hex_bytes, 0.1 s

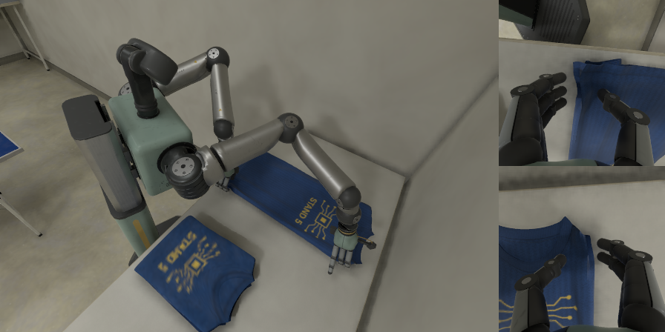R 429 896 392, 25 95 -17, -55 -1 -84, 48, tips 0 -34 145, 23 32 147, 0 32 147, -23 97 134. L -34 899 717, 1 100 1, 56 -1 83, 47, tips 0 33 144, 23 -32 146, 0 -32 146, -23 -32 146. Base. Camera 942, 5 74 67, 100 -7 0

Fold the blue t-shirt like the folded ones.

7EB7F882C8008008009D5800800800800800800800800800800800800805807828800800800A0D800800800800800800800800800800800800800800800
